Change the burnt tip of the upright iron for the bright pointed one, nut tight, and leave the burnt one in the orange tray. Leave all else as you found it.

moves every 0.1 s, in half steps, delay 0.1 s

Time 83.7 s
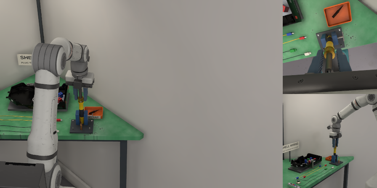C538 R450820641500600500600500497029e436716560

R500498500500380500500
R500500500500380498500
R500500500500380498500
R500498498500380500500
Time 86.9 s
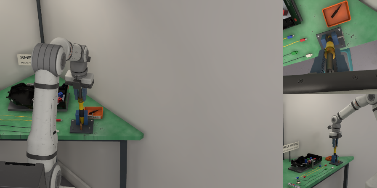C538 R450820641500600501595500469022e436716560

R502498498498620500500
R502498498500620500500
R500498498500620500500
R500498498500620500500
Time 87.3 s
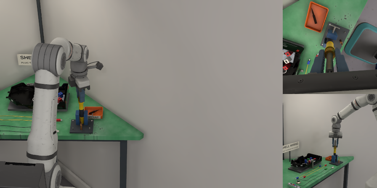C538 R450820641500600500535500406022e436716560

R500498498500622500500
R500500498500622500500
R500500500500620500500
R500500500500622500500
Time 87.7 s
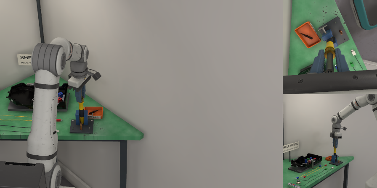C538 R450820640500600501450501413023e436716560

R500500500500620500500
R500500500500614500500
R500500500500572500500
R502500500500528500500
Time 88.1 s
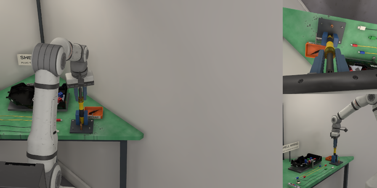C538 R450820640500600500402500483023e436716560

hold
hold
R502500500500500500512
hold
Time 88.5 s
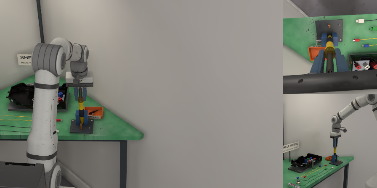C538 R450820640500600500400500494022e436716560

hold
hold
R498494500500500500540
R500470500500500500540
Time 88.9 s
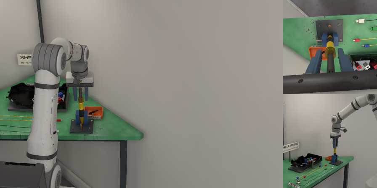C538 R450820640500600500400500494034e436716560

R500440500500500500540
R500412498500500500540
R500396500500500500540
R500390500500500500540
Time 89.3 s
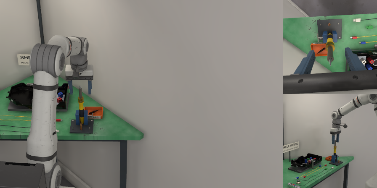C538 R450809640500600500400500495070e436714556

R500392500
R500408500
R500430500
R500462500
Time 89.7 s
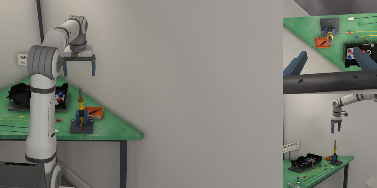C538 R450786640500600501400500495106e435711550

hold
R500500500
R500500500
hold
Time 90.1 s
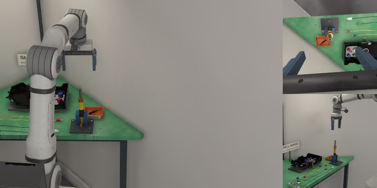C538 R450781640500600500400500495110e435711549

hold
hold
hold
hold
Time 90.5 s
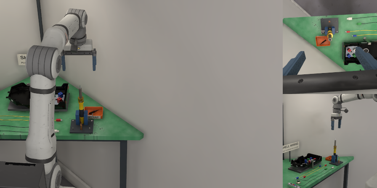C538 R450781640500600500400500495110e435711549

hold
hold
hold
hold
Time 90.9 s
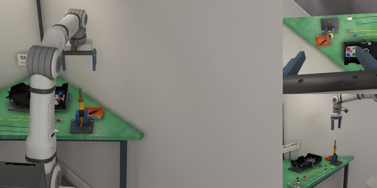C538 R450781640500600500400500495110e435711549

done
